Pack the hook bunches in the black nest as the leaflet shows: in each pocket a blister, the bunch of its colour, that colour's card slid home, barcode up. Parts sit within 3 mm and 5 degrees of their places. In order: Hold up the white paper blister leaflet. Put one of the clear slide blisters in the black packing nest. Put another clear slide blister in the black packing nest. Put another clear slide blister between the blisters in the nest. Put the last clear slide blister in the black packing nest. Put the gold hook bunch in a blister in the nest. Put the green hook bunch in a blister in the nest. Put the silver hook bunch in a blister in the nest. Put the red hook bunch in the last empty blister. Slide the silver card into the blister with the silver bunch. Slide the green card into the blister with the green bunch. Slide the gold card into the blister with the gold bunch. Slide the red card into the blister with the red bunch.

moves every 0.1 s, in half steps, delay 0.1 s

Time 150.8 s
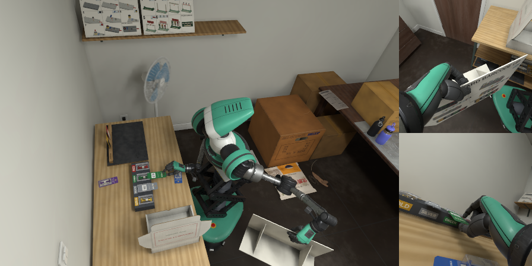C546 R470876515415549481449415507007t515531624i515563625m507544573r490540566l478540559e541873607 L644834399472583548553472580000t515460624i520448626m505448625r488450621l473452608e652825466

R520496507
R516494505 Li499519491r500501499l500501500
R508492502
R496494500
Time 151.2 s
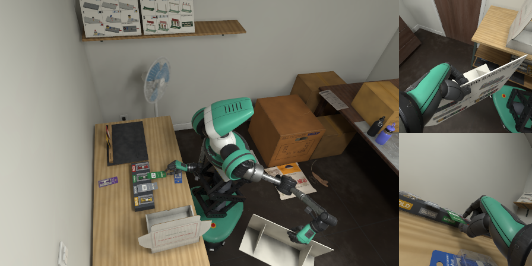C546 R473876517415549481449415507007t515531624i515563625m507544574r490540566l479540559e543872609 L644834399472583548553472580000t515460624i520448626m505448625r488450621l473452608e652825466

R484496495
R470496493
R458496492
R450498490
